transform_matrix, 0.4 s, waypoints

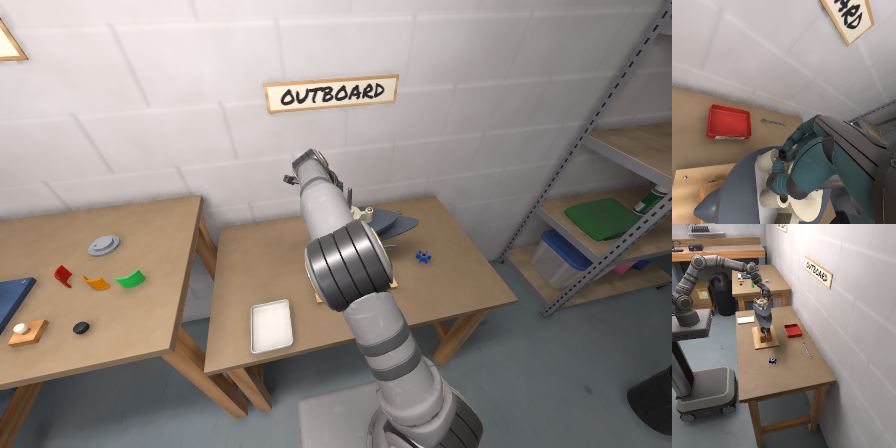R 601 29 305, 0 0 -100, 72 -70 0, 7, tips 14 25 91, 15 54 91, 5 37 62. Base. Head -12 44. Camera 21 142 805, 70 -15 -69, -21 -98 0
matrix: 0.695 0.719 -0.004 0.601 0.719 -0.695 0.003 0.029 -0.001 -0.005 -1.000 0.305; gripper: 0.007; thumb: 0.014 0.025 0.091; index: 0.015 0.054 0.091; middle: 0.005 0.037 0.062
base: 0.000 0.000 0.000
head: -0.208 0.768

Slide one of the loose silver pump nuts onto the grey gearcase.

matrix: 0.693 0.721 0.001 0.602 0.721 -0.693 0.001 0.030 0.001 0.000 -1.000 0.305; gripper: 0.003; thumb: 0.014 0.028 0.091; index: 0.015 0.049 0.092; middle: 0.006 0.037 0.063
head: -0.207 0.767
